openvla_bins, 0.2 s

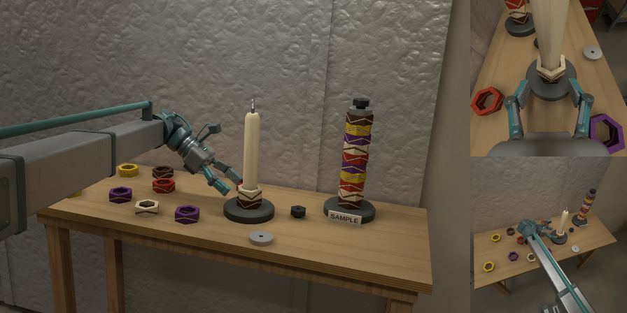R -9 72 1187, 75 65 -9, -36 29 -89, 70. Camera 506, 3 -95 -31

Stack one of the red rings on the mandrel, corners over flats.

126 121 143 129 107 121 185
